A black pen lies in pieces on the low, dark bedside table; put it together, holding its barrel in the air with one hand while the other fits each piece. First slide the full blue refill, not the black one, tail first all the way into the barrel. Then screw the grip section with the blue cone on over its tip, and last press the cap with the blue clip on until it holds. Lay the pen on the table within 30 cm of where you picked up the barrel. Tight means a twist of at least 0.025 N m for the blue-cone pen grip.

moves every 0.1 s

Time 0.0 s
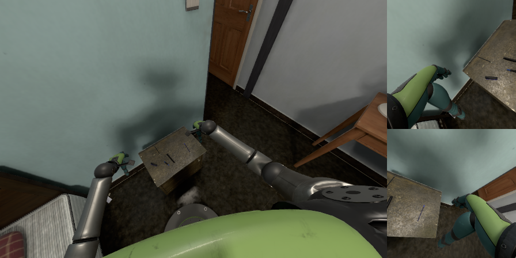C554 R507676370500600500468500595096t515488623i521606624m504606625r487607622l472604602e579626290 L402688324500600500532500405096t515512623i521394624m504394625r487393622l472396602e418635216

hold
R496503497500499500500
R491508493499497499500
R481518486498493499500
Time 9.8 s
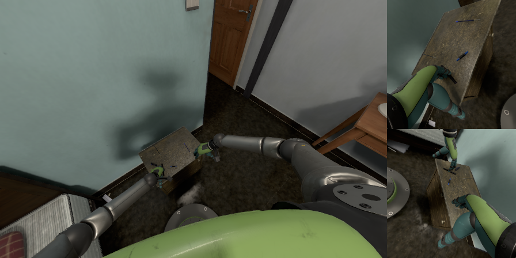C554 R520707344517598498402517510096t515488623i521606624m504606625r487607622l472604602e592608306 L446732316501599484504484401096t515512623i521394624m503394625r487393622l472396602e411629241

L500501498
L500499499i498506502
L500496500500500500500i498508502m503498500
L500487501i498508502m503497500
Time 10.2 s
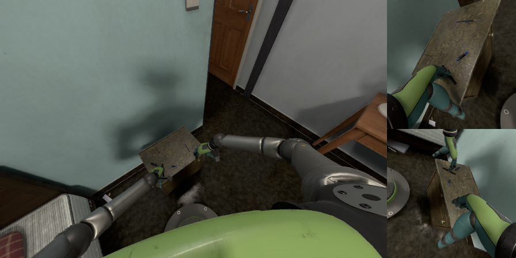C554 R520707344517598498402517510096t515488623i521606624m504606625r487607622l472604602e592608306 L446731316501599484504484401096t515512623i521397625m504395626r487393622l472396602e410629241

L500479501
L500478501i501495499m499500500
L500483500i502493499m498501500
L500491500i502493499
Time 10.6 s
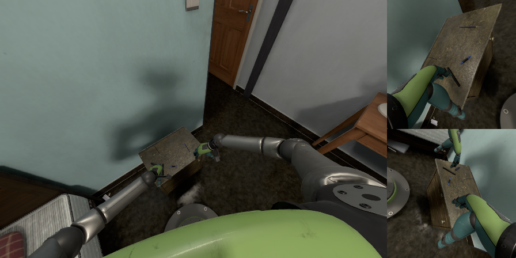C554 R520707344517598498402517510096t515488623i521606624m504606625r487607622l472604602e592608306 L446722316501599484504484401096t515512623i520397625m505393625r487393622l472396602e405627239

Li501497499
hold
hold
Li499500500m500502500
Li498500500m500518499r500508501l500501501
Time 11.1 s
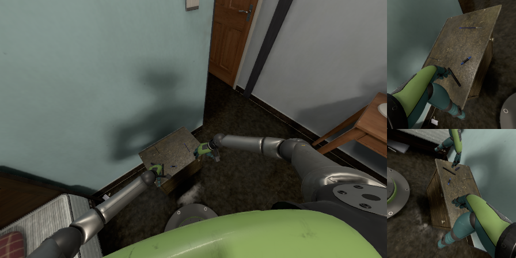C554 R520707344517598498402517510096t515488623i521606624m504606625r487607622l472604602e592608306 L446722316501599484504484401096t515512623i521394624m504395625r487393622l472396602e405627239

Li496500500m500544487r500538496l502520507
Li495500500m501557463r502563471l505552498
Lm502541455r502554450l507563471
Lm502519467r503528451l505542452
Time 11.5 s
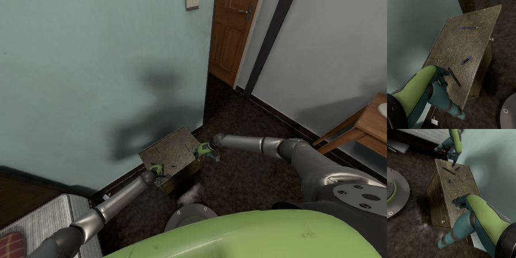C554 R520707344517598498402517510096t515488623i521606624m504606625r487607622l472604602e592608306 L446722316501599484504484401073t515512623i516394624m505454586r489459584l478457590e405627239

Li499500500m501505486
Lm500502493l500500482
Lm500501495r500499497
Rm500499500 Lm500500496r500500498l501500498
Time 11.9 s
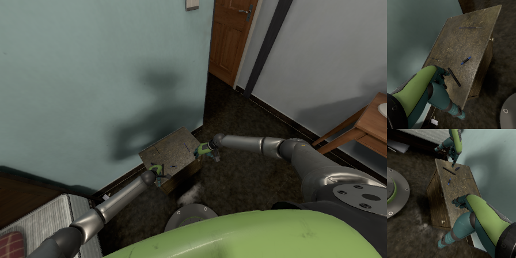C554 R520707344517598498402517510096t515488623i521606624m504606625r487607622l472604602e592608306 L446722316501599484504484401072t515512623i515394624m506457575r490460567l478461561e405627239

Ri498500500m500485500r500492501l500499501 L500499500r500500499
Ri496500500m500459487r500462496l502480507
Ri495500500m501445464r502437471l505448498 L500500500
Rm502456452r502446450l507437471
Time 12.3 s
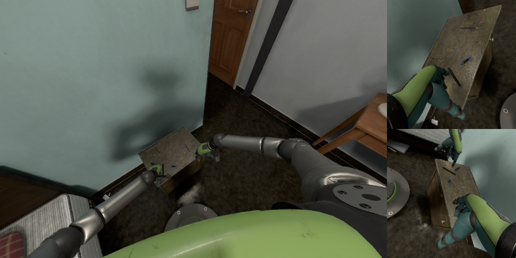C554 R520707344517598498402517510077t515488623i517605624m505555602r488554607l475567607e592608306 L446721316501599484504484401072t515512623i515394624m506456574r490460566l479461560e405627239

Ri498500500m502479463r502472451l505458452
Rm501494482r501495472
Rl500500482
Rr500501497
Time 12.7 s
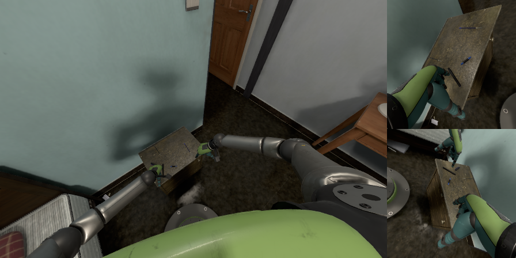C554 R520707344517598498402517510072t515488623i516605624m506544575r490540568l478539561e592608306 L446722316501599484504484401072t515512623i515394624m506456574r490460566l479461560e405627239

R498501501502499500500t500505501i499495501m500500499r500500498l501500498 L501500501t500495501i500505501
R494502503505499501500t500511501i500489501 L503500504501500500500t500489502i500511502
R487504505509498502500t500512501i500488501 L504500506t500489501i500512501
R479506508515496502500t500513500i500487500 L504499506501499500500t500489500i500513496
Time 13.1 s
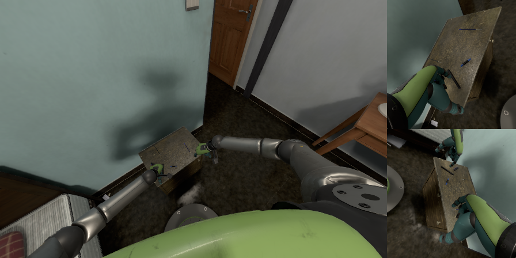C554 R516708346515598509402515509054t515499624i515593625m506544574r490540566l479539560e591609306 L447722318501599485504485401055t515501625i515407625m506456574r490460566l479461560e406627239

R472507511520495503500t500512500i500487500 L506499508502499500500t500490494i500512490
R469508513523495504500t500513500i500487500 L509500511503499500500t499489488i500512483
R468509513523495504500t500514500i500487500 L512500514503499500500t501488483i501510486
R470509512522496504500t500512500i500488500 L513499515503499501500t501490487i501510492
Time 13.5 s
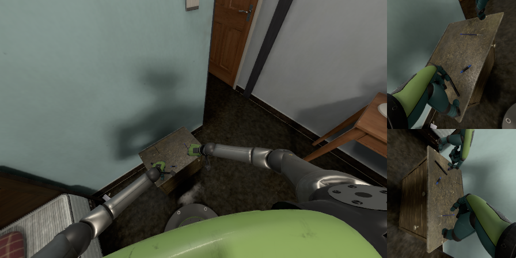C554 R504711352509592537400508505034t515513624i515579625m506544574r490540566l479539560e584617300 L451721323501599488505488401035t515488614i516421610m506456574r490460566l479461560e410629241

R476507510519496503500t500510500i500488500 L514499516504499501500t501488492i501511498
R486505507513497502500t500509500i500489500 L514500516504499500500t501490497i501507500
R493503504507499501500t500509500i500489500 L513502516504499500500t501490499i501505500
R497502501t500510500i500495500 L513502517504499500500t500500499i500502499
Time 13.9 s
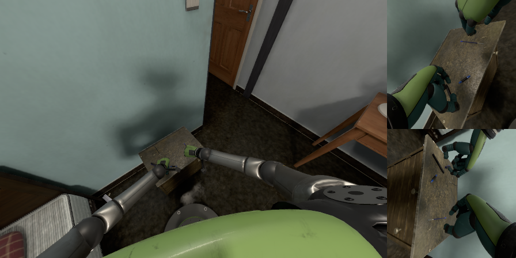C554 R496713356504583555400503502013t515526624i515564625m506544574r490540566l479539560e577625292 L458722331501600494507494400016t517475606i517432608m506456574r490460566l479461560e417631245

Rt500509500i500495500 L513502515503499500500t500494498i502510496m500500498r500500498l500500498
Rt501509498i502489497m500500499r500500499l500500499 L511504513503500501500t500502500i500502500m500500501r499500500l500500499
Rt499500500i500498500m500500501r501500500 L509506510503500501500t501499501m500500501
Rt500505499i500495499m500499500r501500500 L506508508t500500501i499500501m500500501r500500501
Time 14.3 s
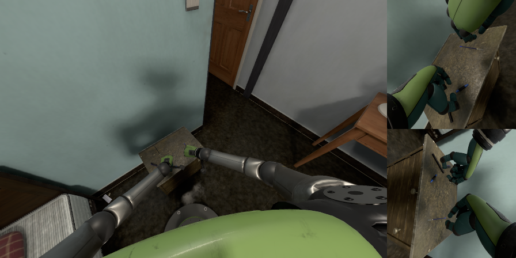C554 R496713356504583556400503502002t515533624i516557624m506544574r490540566l479539559e576626291 L462724336500600498507498400014t517474606i518435607m506457575r490460566l479461559e425632249

Rt501518494i502485494m500500498r500500498l500500498 L505509506502499500500t501490497i502510496m500500497r500499498l500500499
Rt500502500i500498500m500500499r499500500l500500501 L504509505t500499500i500501500m500500499r501500500l500500501
Rt500495502i499507502m500500501l500500501 L503508503t500500501i499496501m500500501
L502506502r500500501
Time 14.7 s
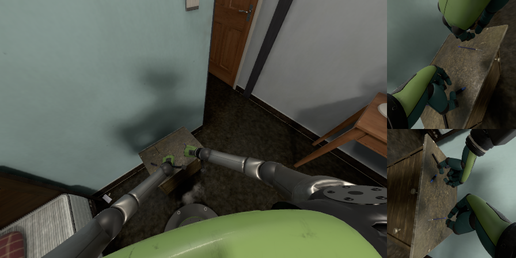C554 R496713356504583556400503502000t515536624i516557625m506543574r490540566l479539560e577626291 L464728339500600500508500400010t517471606i518436607m506457574r491460566l479461560e430632252

Rt500496501m500500501r500500501 L500506500
L500505500t500501500
L500504500
hold
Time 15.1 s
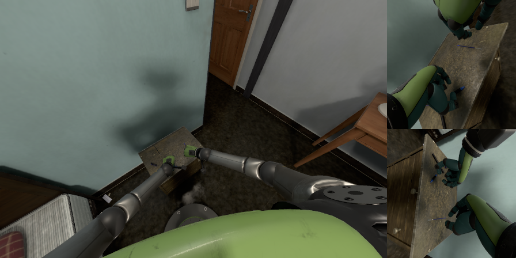C554 R496713356504583556400503502003t515534624i516560625m506543575r490540566l478539560e577626291 L464730338500600500508500400012t517472607i517434607m506457575r490460566l479461560e432632252

hold
hold
L501506499
L502513498
L502516499
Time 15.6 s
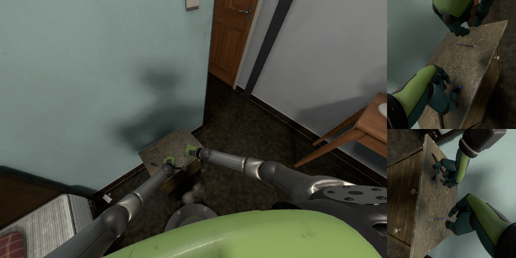C554 R496713356504583556400503502003t515534624i516560625m506543575r490540566l478539560e577626291 L464732338500600500508500400012t517472607i517434607m506457575r490460566l479461560e435632253

L501517500
L499514501
L497511502
L497507503e508495512
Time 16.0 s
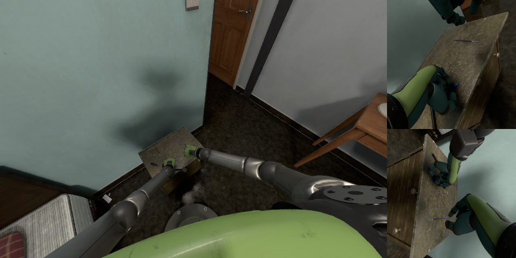C554 R496713356504583556400504502003t515534624i516560625m506543575r490540566l478539560e577626291 L463739338500600500508500400012t517472607i517434607m506457575r490460566l479461560e442631258

L498504502e504496510
hold
hold
L499502499t500497500i500502501
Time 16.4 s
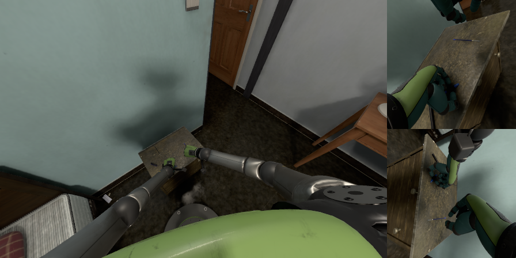C554 R496713356504583556400503502003t515534624i516560625m506543575r490540566l478539560e577626291 L463739339500600500508500400012t517472606i518434607m506457575r490460566l479461560e443630260

Lt500495500i500504501
hold
L500502498i500504501
L500502497i500504501
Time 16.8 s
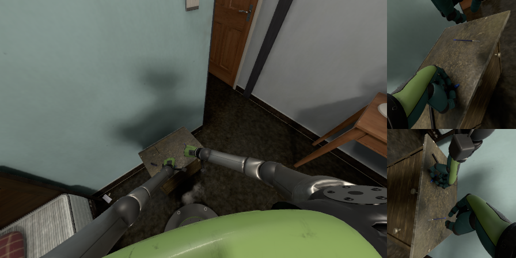C554 R496713356504583556400503502003t515534624i516560625m506543575r490540566l478539560e577626291 L463739340500600500508500400006t517468606i518438607m506457575r490460566l479461560e443630261

Lt500498500i500504500
Lt500498500i500504500
Lt500497500i500504500
Lt500497500i500504501
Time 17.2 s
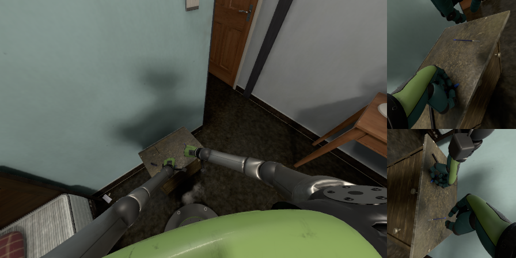C554 R496713356504583556400503502003t515534624i516560625m506543575r490540566l478539560e577626291 L463739339500600500508500400001t517465606i518442607m506457575r490460566l479461560e443630260

Li500504501
Lt500498500i500504501
Lt500501499i500501499m500500499l500500499
Lt501497498i501503498m500500497r500500498l500500498
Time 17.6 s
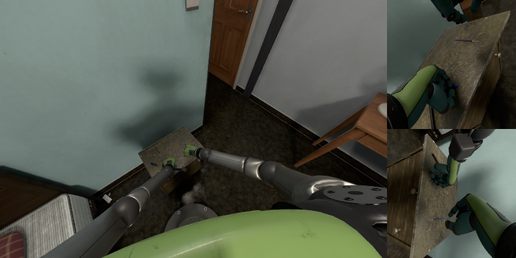C554 R496713356504583556400503502003t515534624i516560625m506543575r490540566l478539560e577626291 L463739340500600501508501400000t517464606i519444608m506457574r490460566l479461560e443630260

Lt501494496i501506496r500500497l501500497
L501502498500499500500t501493496m500500497
L503501498500498500500t501493497i501507497m500500497r500500497l501499497
L507501498499498500500m500500497r500500497e503498503
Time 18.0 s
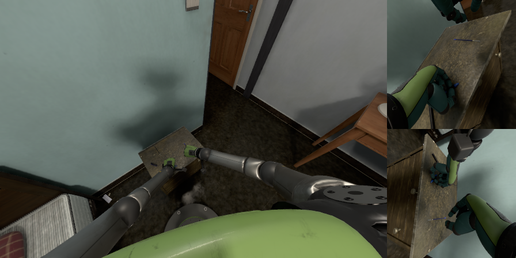C554 R496713356504583556400503502003t515534624i516560625m506543575r490540566l478539560e577626291 L463740339500600501510501400000t518463605i519444606m506457571r490460563l479461557e443630260

L512501498499496500500m500500497l501500498e507497506
L515501498500495500500m500500497r500500497l500500498e512497506
L514501497500496500500m500500497l500500498e512498504
L510501498500497500500e510498503
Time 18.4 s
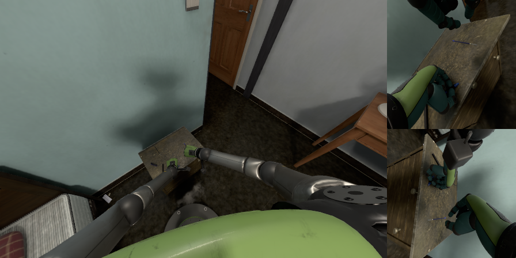C554 R496713356504583556400503502003t515534624i516560625m506543575r490540566l478539560e576626291 L469739339500600500516500401000t518463605i519445607m506456567r490460559l479460554e446629262

Lm500500497r500499498l500499498
L502501499
hold
Lm500499499r500499499l500499499
Lt500495498i501505497
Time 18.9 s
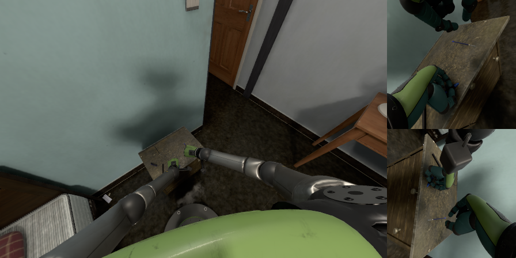C554 R496713356504583556400503502003t515534624i516560625m506543575r490540566l478539560e577626291 L470740339500600501517501401000t518463605i519445607m507456564r490459557l478459552e448629263

Lt500498499i500502499
L501500499t500501500i500499500m500501501r500501501l500501501
Lt500502500
Lt500502500i500498500
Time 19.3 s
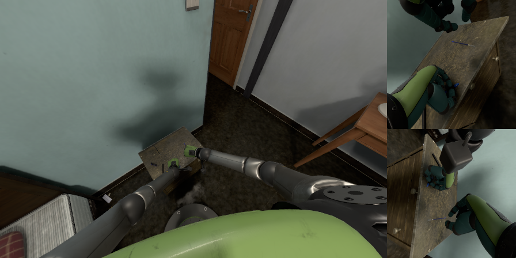C554 R496713356504583556400503502003t515534624i516560625m506543575r490540566l478539560e577626291 L470739338500600501517500401000t518464605i519444607m507456564r491459557l478459552e447629262

Lt500503501i499497500
Lt500506500i499493500m500500501r500500501l501500501
Lt500507502i499489501m500500505r500500502l501501502
Lt500505501i499490501m500500506r499499505l501502503
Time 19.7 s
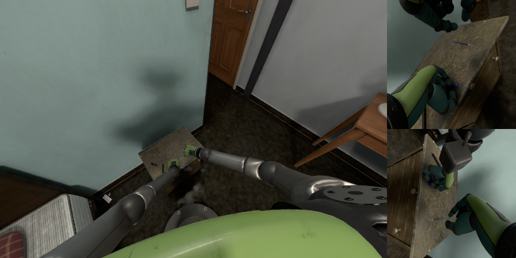C554 R496713356504583556400503502003t515534624i516560625m506543575r490540566l478539560e577626291 L470739338500600500517500401006t518469606i518439607m507457565r491460558l478460553e447629262

Li499495501m500500506r499500504l501502503
Lm500500505r500500504l500501503
Lt499502500r500500502
Lm500500503r500500502l500500502
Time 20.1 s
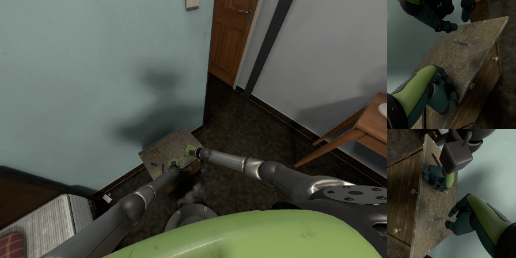C554 R496713356504583556400503502003t515534624i516560625m506543575r490540566l478539560e577626291 L470739338500600500517500401013t517473606i517432607m507457573r490460564l479462557e447629262

Lr500500502
Lt501500500l500500502
Lt500497499i500502500m500499500l500499501
Lt501494498i501505498m500500497r500500498l500499499
R500501500 Lt500493498i501506498l501500498
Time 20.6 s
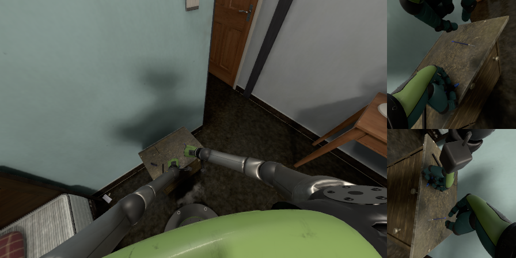C554 R496713356504583556400503502003t515534624i516560625m506543575r490540566l478539560e577626291 L470739338500600500517500401011t517471606i517434607m507456574r490460565l478461559e447629262

R500507502 L500496500t500497499i500503499m500501498l501500499e492500501
R500516505 L500491501t500503501i500498501m500500501r500500501l501500501e482500499
R500527508 L494486501500501501500t500507502i499495502m500500502r500500502l500500502
R500534510 L489481501500503502500i499495502
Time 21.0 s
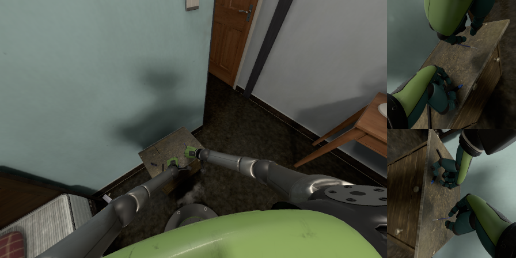C554 R496722358504583556400503502003t515534624i516560625m506543575r490540566l478539560e571626293 L468735338499600500516501401011t517472606i518434607m507457573r490460565l479461559e440629261

R500530508 L475479501500507505500m500499502r500500501
R500520506 L462480503500512508500r500500501
R501510503 L452482504500514509500
L448484504500515510500e453483502
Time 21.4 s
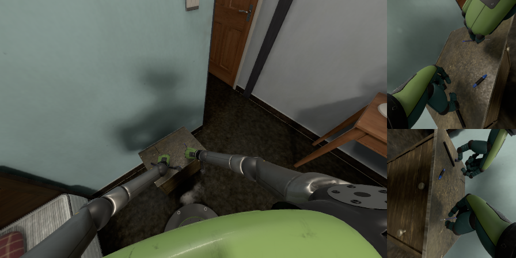C554 R496730361504583556400503502003t515534624i516560625m506543575r490540566l478539560e560626297 L451726340487599502498502400015t518474606i517432608m507456575r490460566l479461559e421627259

L449487503500516510500
L452491503500514509500
L464502503500510506500
L476512503500507504500
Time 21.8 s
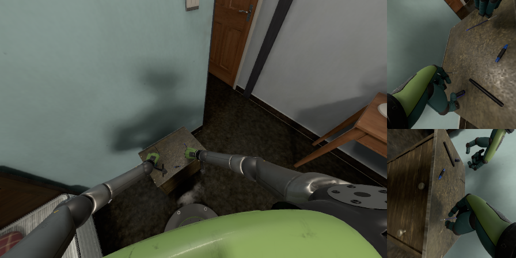C554 R496730361504583556400503502003t515534624i516560625m506543575r490540566l478539560e560626297 L432725341476597506479500402015t518474606i517432608m507456575r490460566l479461559e408620259

L487515502
L495512500
L500507499500500500500
hold
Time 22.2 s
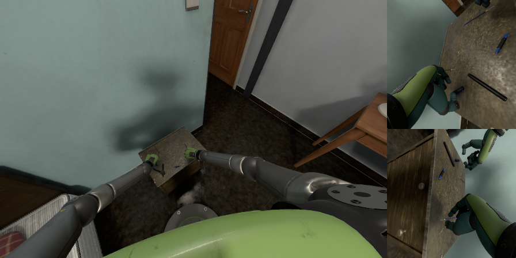C554 R496730361504583556400503502003t515534624i516560625m506543575r490540566l478539560e560626297 L430729341475597506477500403015t518474606i517432608m507456575r490460566l479461559e411622260

hold
hold
R501505500500499500500
R503509501500498500500
R503511502500498500500
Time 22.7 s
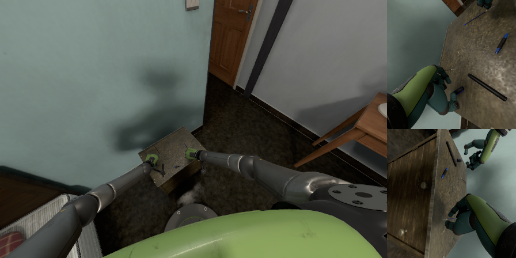C554 R497732361503583556400504501003t515534624i516560625m506543575r490540566l478539560e557625298 L430729341475597506477500403015t518474606i517432608m507456575r490460566l479461559e411622260

R502511503500498500500
R500508504
R500505504
hold
